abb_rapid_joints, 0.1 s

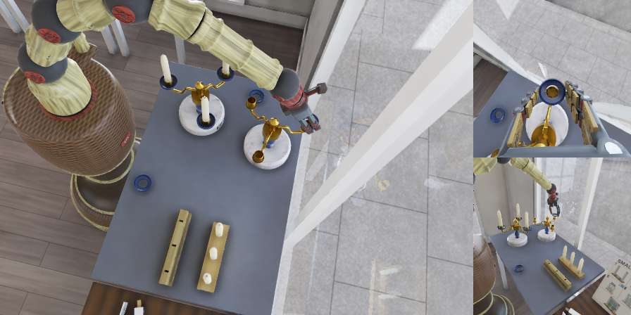R joints -13 32 18 75 25 31 133, 800 235 218, 36 30 -88, 65 -76 1, 61. Torso joints 247. Camera 762 -411 1247, -11 38 -92, 92 39 5
MoveAbsJ [-12.7,32.5,18.4,74.9,24.8,30.9,133.3], vmax, fine, tool0;
g_MoveTo 60.6;
Set_torso [247.0];

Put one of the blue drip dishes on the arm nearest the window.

MoveAbsJ [-12.7,32.7,18.7,75.0,25.3,30.3,132.8], vmax, fine, tool0;
g_MoveTo 51.0;
